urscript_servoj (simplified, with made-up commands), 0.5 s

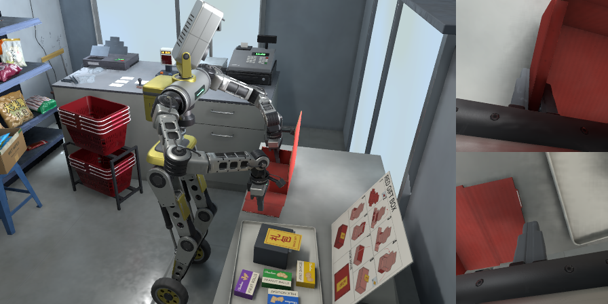R joints 68 59 -79 96 76 -79 36, 467 -309 907, 8 2 -100, 1 -100 -2, 0. L joints 60 30 -76 100 53 -89 67, 458 99 887, 20 2 -98, 2 -100 -2, 9. Torso joints 460. Base. Camera 683 -1457 1801, -25 83 -49, 96 30 1
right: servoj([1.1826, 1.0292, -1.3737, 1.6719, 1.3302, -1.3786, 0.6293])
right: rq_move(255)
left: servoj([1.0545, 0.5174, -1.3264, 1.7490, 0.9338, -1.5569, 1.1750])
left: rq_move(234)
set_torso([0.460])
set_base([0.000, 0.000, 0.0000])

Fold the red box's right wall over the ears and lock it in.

right: servoj([1.1456, 1.0227, -1.3834, 1.6528, 1.3028, -1.3325, 0.6240])
left: rq_move(238)
